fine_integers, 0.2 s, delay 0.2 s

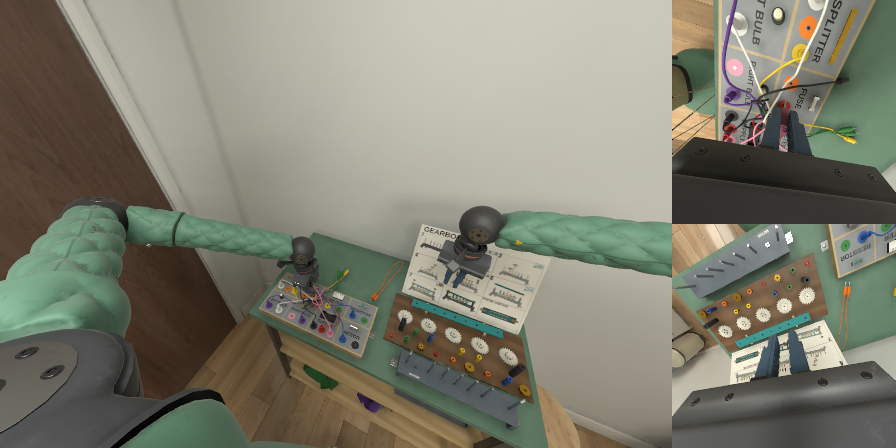R 631 -133 296, 1 0 -100, 23 97 0, 14. L 580 312 103, 2 -2 -100, 100 -1 2, 11. Camera 146 32 827, 72 28 -63, 36 -93 0
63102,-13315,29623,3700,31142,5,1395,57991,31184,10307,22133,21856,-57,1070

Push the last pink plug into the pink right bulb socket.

63042,-13288,29661,3691,31138,12,1395,56879,31795,13186,18364,23313,-524,0
